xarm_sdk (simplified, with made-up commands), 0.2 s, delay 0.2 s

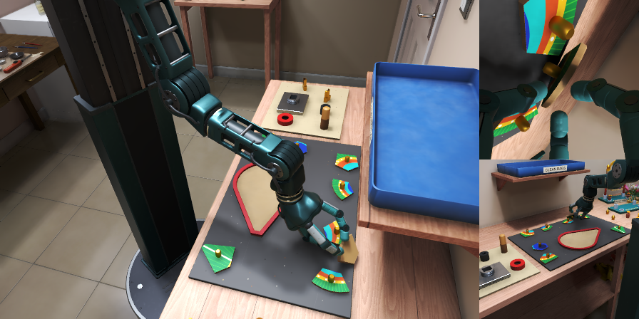R 555 108 57, 73 23 -64, 61 19 77, 28, tips 0 -22 153, 19 11 152, -19 11 152. Base. Camera 763 -339 723, -57 49 -66, 69 72 -6
arm.set_servo_cartesian([554.7, 108.2, 56.8, 129.6, -0.1, 107.6])
arm.set_gripper_position(159)
arm.move_thumb(0.0, -22.3, 152.6)
arm.move_index(19.1, 11.0, 152.5)
arm.move_middle(-19.1, 11.0, 152.4)
base.move(0.0, 0.0, 0.0)

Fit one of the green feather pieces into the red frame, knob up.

arm.set_servo_cartesian([569.2, 113.7, 45.1, 129.5, -0.1, 107.8])
arm.set_gripper_position(113)
arm.move_thumb(0.0, -17.3, 152.6)
arm.move_index(15.1, 8.0, 152.5)
arm.move_middle(-15.1, 9.1, 152.4)
base.move(-0.3, 0.0, 0.0)
